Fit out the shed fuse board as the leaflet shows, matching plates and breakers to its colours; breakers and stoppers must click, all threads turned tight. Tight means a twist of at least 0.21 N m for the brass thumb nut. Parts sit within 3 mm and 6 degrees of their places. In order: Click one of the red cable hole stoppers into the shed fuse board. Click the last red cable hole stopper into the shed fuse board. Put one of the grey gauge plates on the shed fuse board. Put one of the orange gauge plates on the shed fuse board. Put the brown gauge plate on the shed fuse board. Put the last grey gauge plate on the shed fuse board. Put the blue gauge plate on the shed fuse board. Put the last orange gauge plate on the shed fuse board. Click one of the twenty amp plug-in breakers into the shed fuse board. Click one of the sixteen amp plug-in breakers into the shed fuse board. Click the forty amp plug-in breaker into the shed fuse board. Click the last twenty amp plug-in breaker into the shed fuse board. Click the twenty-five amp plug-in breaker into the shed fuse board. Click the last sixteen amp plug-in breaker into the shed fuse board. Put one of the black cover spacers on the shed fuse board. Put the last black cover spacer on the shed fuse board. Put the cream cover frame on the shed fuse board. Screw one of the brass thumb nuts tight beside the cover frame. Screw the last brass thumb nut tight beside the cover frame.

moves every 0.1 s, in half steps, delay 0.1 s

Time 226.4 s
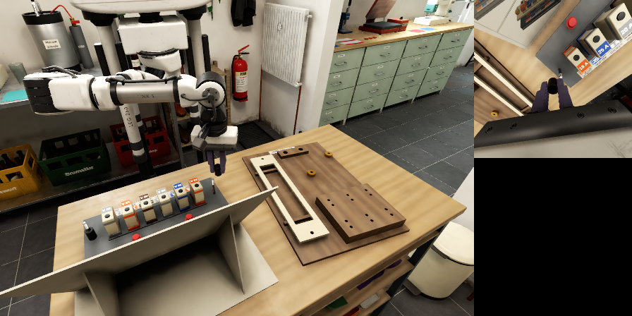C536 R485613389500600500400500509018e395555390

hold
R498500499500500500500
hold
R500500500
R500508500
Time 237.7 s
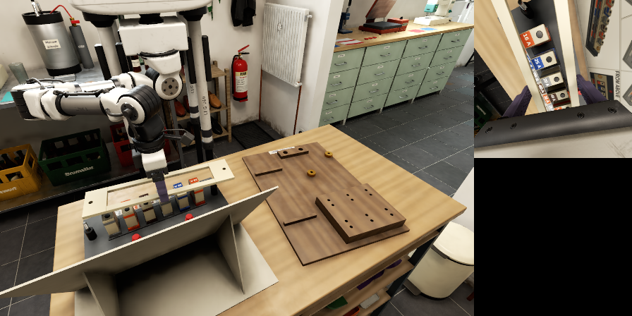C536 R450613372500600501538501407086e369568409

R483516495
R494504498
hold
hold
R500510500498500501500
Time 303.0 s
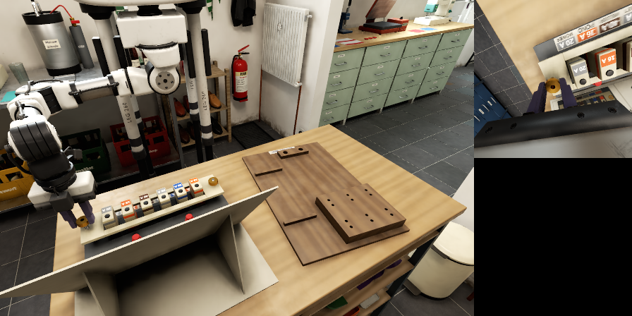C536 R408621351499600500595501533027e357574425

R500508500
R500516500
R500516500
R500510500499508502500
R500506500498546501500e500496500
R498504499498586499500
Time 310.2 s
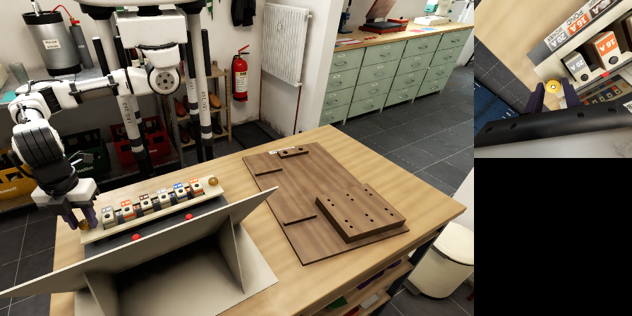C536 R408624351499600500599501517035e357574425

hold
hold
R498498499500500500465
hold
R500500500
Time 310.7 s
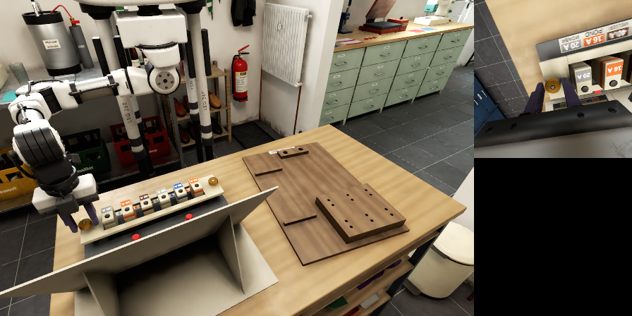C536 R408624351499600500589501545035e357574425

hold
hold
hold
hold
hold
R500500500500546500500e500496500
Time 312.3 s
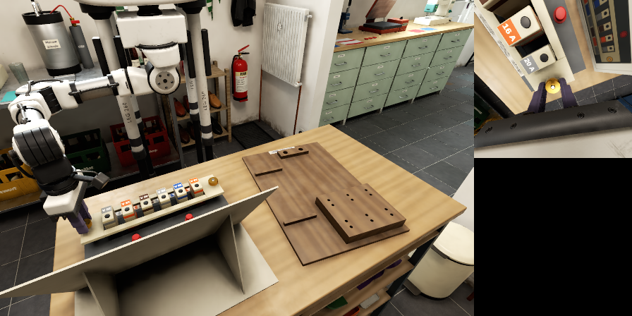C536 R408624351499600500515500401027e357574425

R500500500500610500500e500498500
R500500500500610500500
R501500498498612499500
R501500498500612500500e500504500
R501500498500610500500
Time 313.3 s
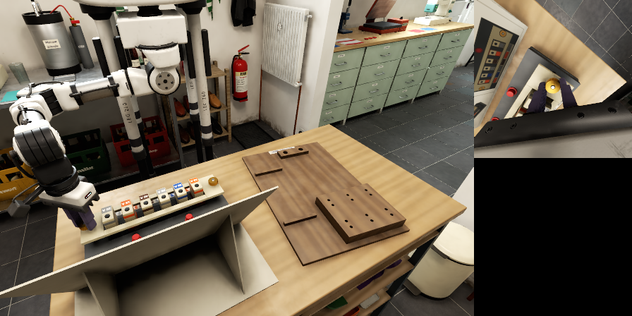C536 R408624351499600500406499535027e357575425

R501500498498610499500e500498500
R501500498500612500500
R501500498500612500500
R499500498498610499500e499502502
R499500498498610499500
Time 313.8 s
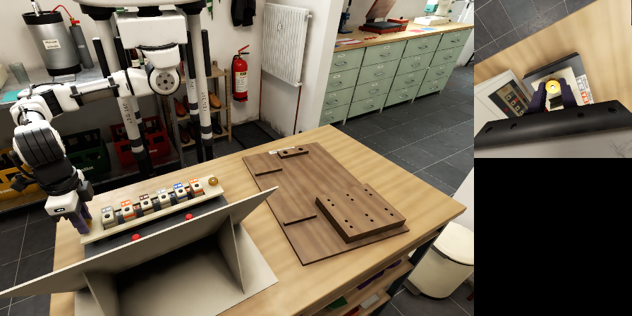C536 R408624351499600500482500598027e357576425

R499500498500612500500
R499500498500604500500e500502500
R498500499499564502500
R498500499499524502500
hold
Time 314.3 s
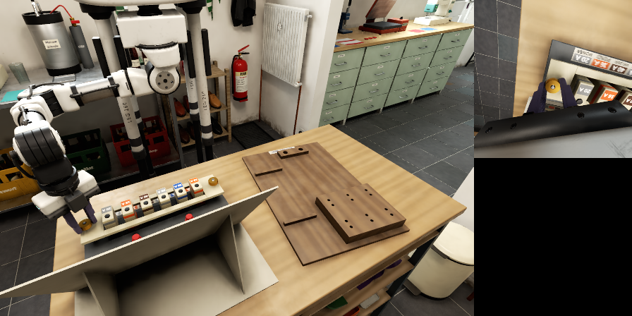C536 R408624351499600500558500581027e357577425

hold
R500500500500498500510
R500500500500498500508
hold
hold
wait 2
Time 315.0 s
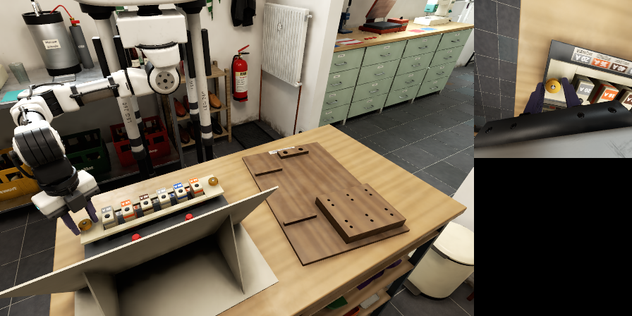C536 R408624351499600500559500581035e357577425

R500500500500492500500
R500500500500454500500
R500500500500414500500e500498500
R500500500500394500500
R500500500500390500500e497492503
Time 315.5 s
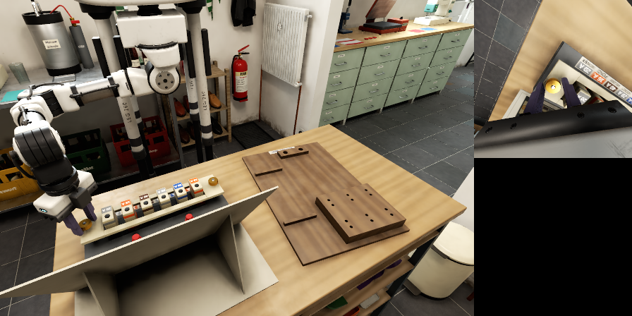C536 R408624351499600500519500598035e357577425

R500500500500388500500
R500500500500388500500e500496500
R500500500500390500500
R499500502500390500500e500494500
R499500502500390500500
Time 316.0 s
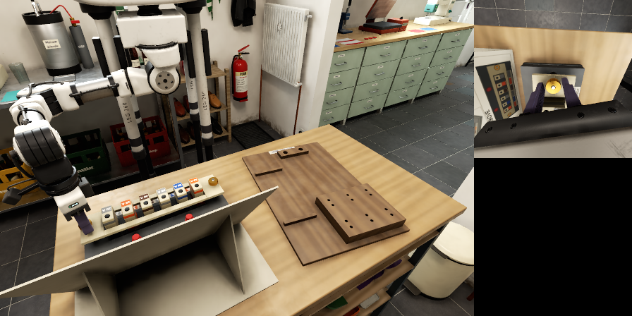C536 R408624351499600500425500566035e357576425

R498500499499388502500e500496500
R498500499499388502500
R500500500500390500500e500496500
R500500500502390501500
R498500499500390500500e500496500
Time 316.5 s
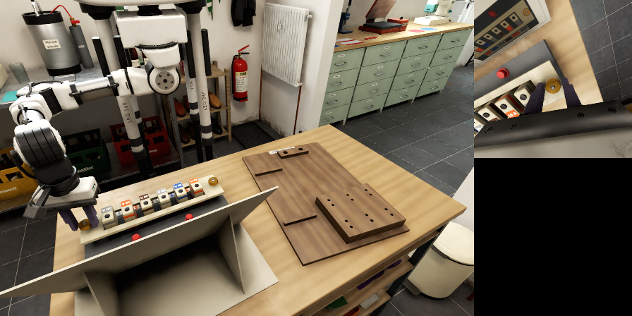C536 R408624351499600500405499469035e357575425

R500500500500388500500
R500500500500388500500e500498500
R501500498500390500500
R501500498499390502500e501496498
R500500500499390502500
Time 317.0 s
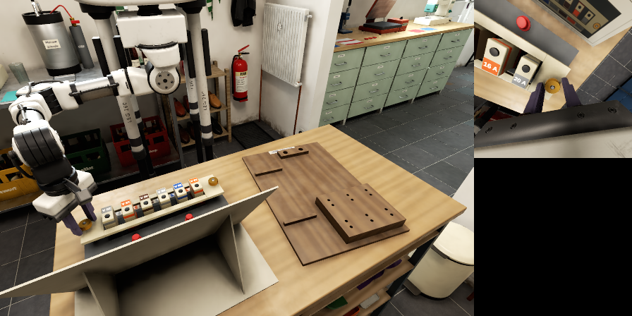C536 R408624351499600500478500402035e357575425

R500498500500388500500e500496500
R500500500500388500500
R500500500500390500500e500496500
R500500500500390500500
R500500500500390500500e500496500
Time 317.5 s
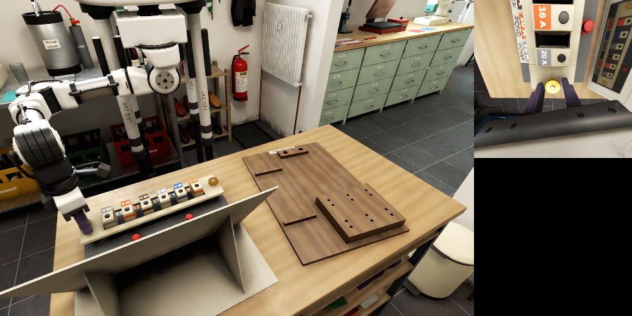C536 R408624351499600500573500431035e357574425

R500502500500390500500
R500500500499388502500e500496500
R500500500500388500500
R500500500500396500500e500498500
R500500500500436500500
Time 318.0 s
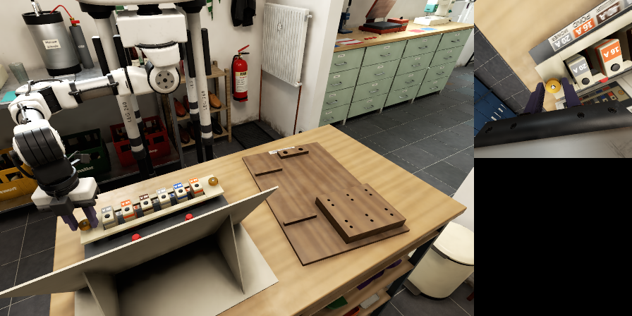C536 R408624351499600500596501527035e357574425

R500500500500478500500
R500500500500496500500
R500500500500500500465
hold
hold
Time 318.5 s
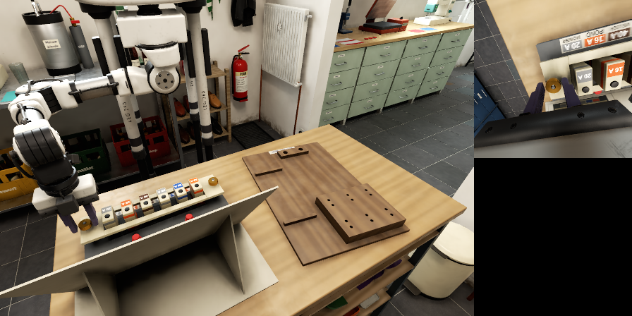C536 R408624351499600500589501545035e357574425

hold
hold
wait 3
R501500498500546500500
R501500498500592500500e501496498
R499500498500610500500
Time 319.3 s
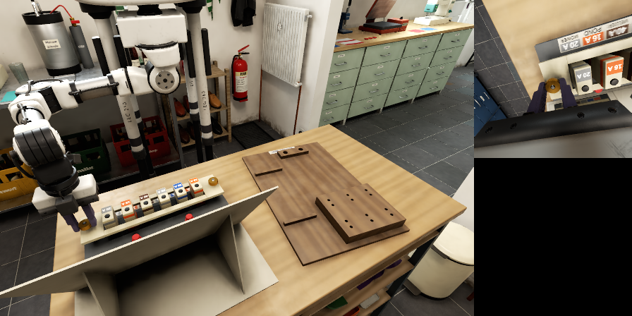C536 R408624351499600500594501533027e357574425

R498500499500612500500
R498500499500612500500e500498500
R500500500500612500500
R500500500500610500500
R500500500500610500500e500498500
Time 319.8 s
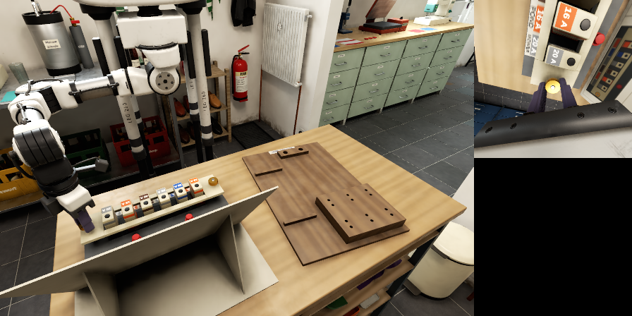C536 R408624351499600500577501436027e357574425

R500500500500612500500
R500500500500612500500
R500500500500610500500e500504500
R500500500500610500500
R500500500500612500500e500498500
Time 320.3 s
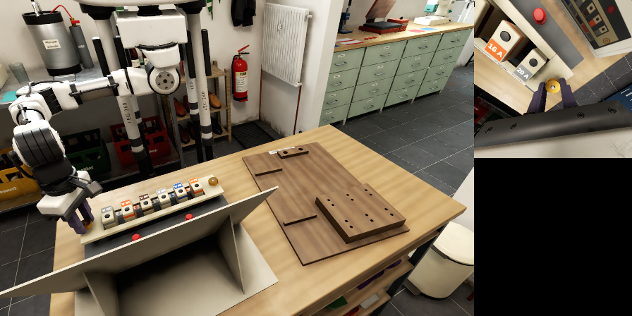C536 R408624351499600500474500403027e357575425

R500500500500612500500
R500500500500610500500e500502500
R501500498500610500500
R501500498500610500500e500500500
R501500498500612500500
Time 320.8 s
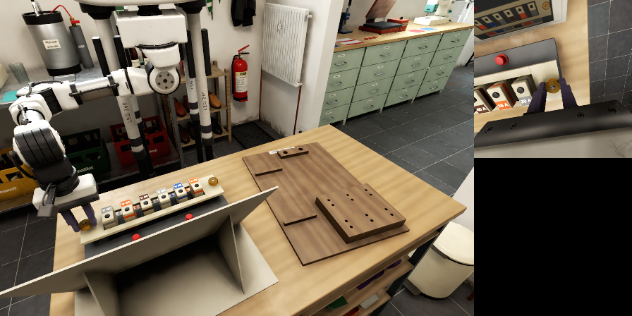C536 R408624351499600500407499463027e357575425

R501500498500612500500e500502500
R501500498500610500500
R501500498500610500500e501496498
R501500498499612502500
R501500498500612500500
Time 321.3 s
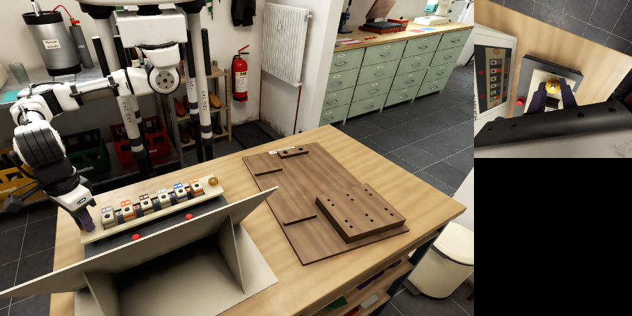C536 R408624351500600500421500561027e357576425

R501500498500610500500e500502500
R501500498500610500500
R501500498500612500500
R499500498500612500500e500502500
R499500498500604500500
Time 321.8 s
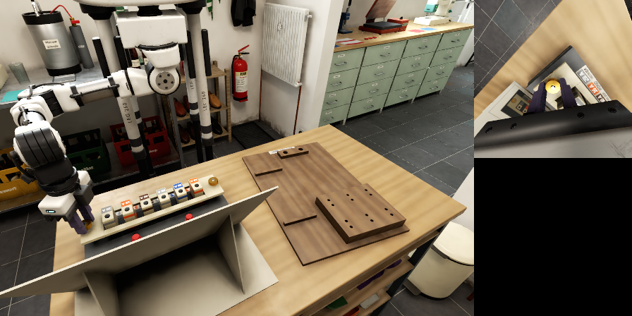C536 R408624351499600500513500599027e357577425

R499500498500564500500
R500500500500524500500
hold
hold
R500500500500498500510
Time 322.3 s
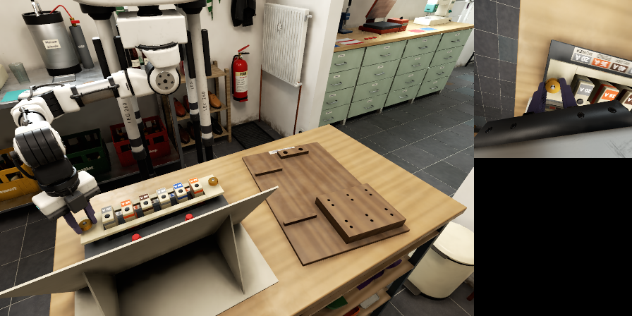C536 R408624351499600500559500581027e357577425

R500500500500498500509
hold
hold
hold
hold
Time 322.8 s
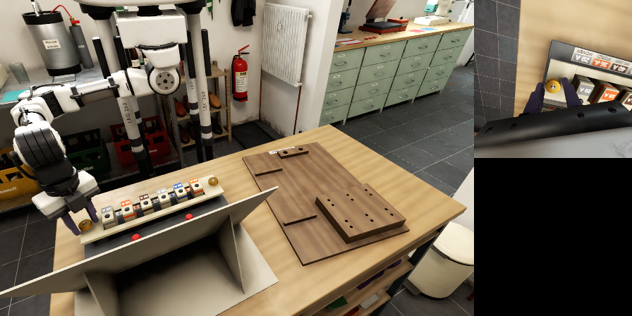C536 R408624351499600500558500581036e357577425

R500500500500492500500
R500500500500454500500e500496500
R500500500500414500500
R500500500500394500500e500496500
R500500500500390500500
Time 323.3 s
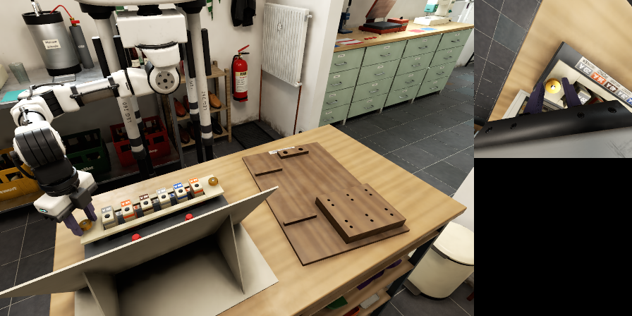C536 R408624351499600500519500598036e357577425

R500500500500388500500e497490503
R500500500500388500500
R500500500500390500500
R500500500500390500500e500494500
R500500500500390500500
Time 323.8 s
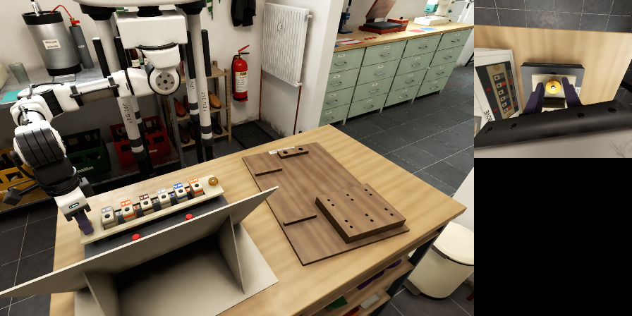C536 R408624351499600500425500566036e357576425

R498500501500390500500
R498500499500388500500e500496500
R500500500499388502500
R500500500499390502500
R500500500500390500500e500498500
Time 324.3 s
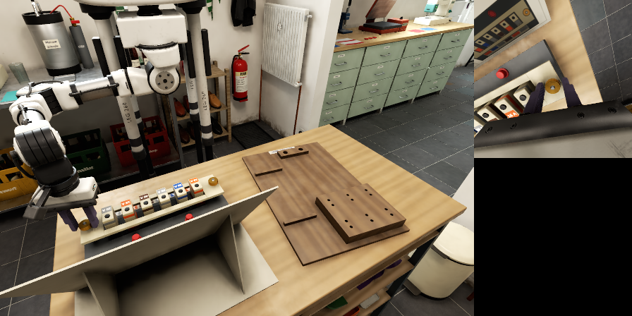C536 R408624351499600499405499469036e357575425

R500500500502390501500
R500500500500390500500e500494500
R500500500500388500500
R498500499499388502500e500496500
R501500498499390502500
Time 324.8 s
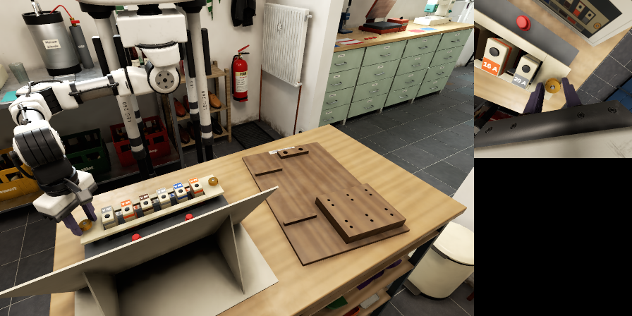C536 R408624351499600500478500402036e357574425

R501500498500390500500e501494498
R500500500500388500500
R500500500500388500500e500498500
R500500500500390500500
R500500500500390500500e500496500
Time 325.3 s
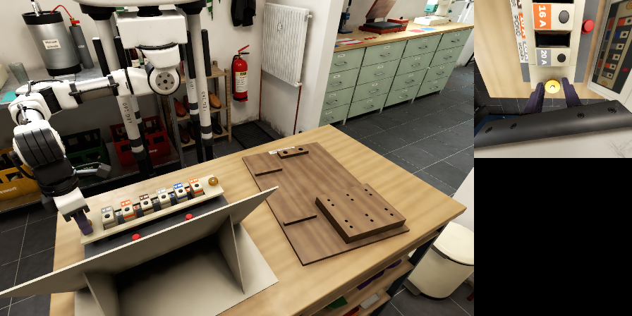C536 R408624351499600500573500432036e357574425

R500500500500390500500
R500500500500390500500e500496500
R502500501500388500500
R500500500499396502500
R500500500500436500500
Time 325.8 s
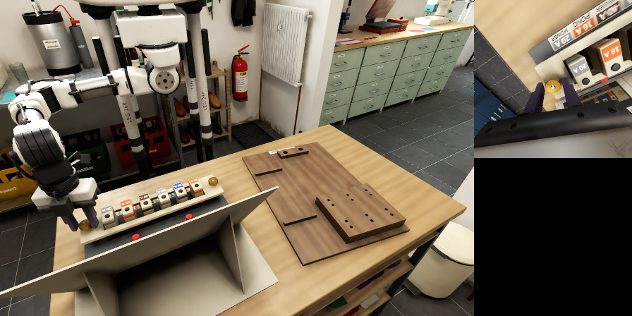C536 R408624351499600500596501527036e357573425

R500500500500476500500
hold
R500500500500500500465
Re500494500
hold
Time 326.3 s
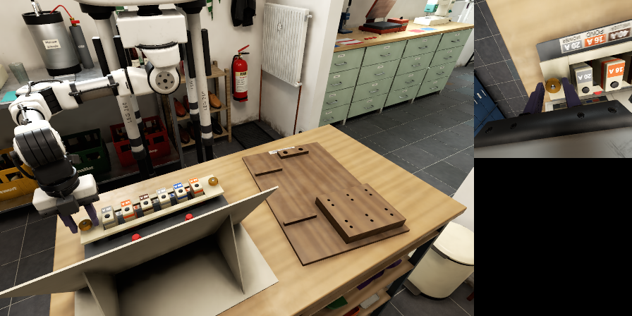C536 R408624351499600500589501546036e357574425

hold
hold
hold
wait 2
R500500500500546500500
R498500499500594500500e500500500
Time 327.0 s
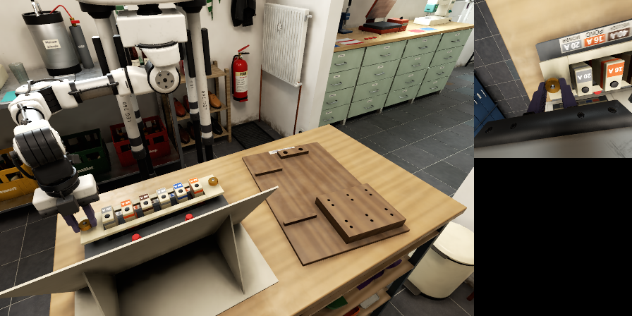C536 R408624351499600500591501542026e357574425

R498500499500610500500
R500500500500610500500e500500500
R500500500500610500500
R500500500500612500500e501496498
R500500500500612500500
